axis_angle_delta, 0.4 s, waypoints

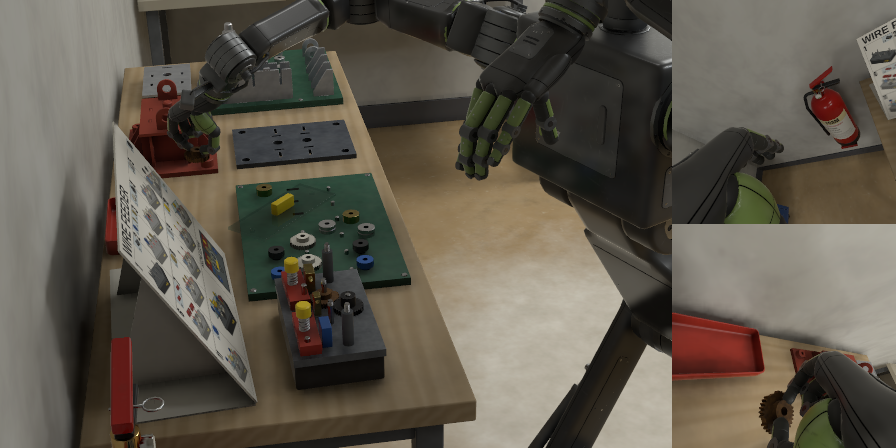R 432 -578 992, -14 -6 -99, 44 -90 -1, 8, tips 18 31 107, 18 62 108, 6 45 63, -10 43 56, -22 42 51. L 403 209 1279, 0 0 -100, -100 0 0, 96, tips 15 12 123, 21 -106 124, 4 -106 125, -13 -107 122, -28 -104 102. Base. Camera 1109 1028 1766, -45 -76 -47, -85 53 -4

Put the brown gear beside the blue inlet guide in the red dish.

right position: 4.1 -8.2 -2.4; rotation: -0.45 -0.87 -0.21 0.4; gripper: 0.0; thumb: 0.0 0.4 -0.2; index: 0.1 -0.6 -0.3; middle: 0.0 0.0 0.0; ring: 0.0 0.0 0.0; little: 0.1 0.0 0.1
left position: 0.0 0.0 0.0; rotation: -1.00 0.08 0.05 0.1
base: 0.0 0.0 0.0
